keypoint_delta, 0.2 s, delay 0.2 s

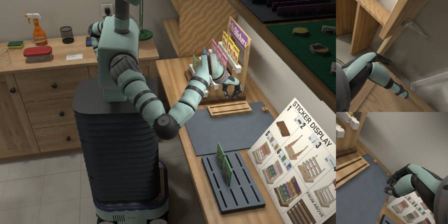R 252 780 1096, 7 100 3, 98 -7 21, 10, tips 13 28 104, 18 51 106, 4 51 106. L -194 1115 1717, 45 82 35, -64 57 -51, 81, tips 13 10 103, 18 -89 104, 3 -90 105. Base. Camera 1844, 0 62 79, 100 1 0

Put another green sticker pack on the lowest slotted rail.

R495517401496501496505500497i500500500m500499500 L500500500 B500500500
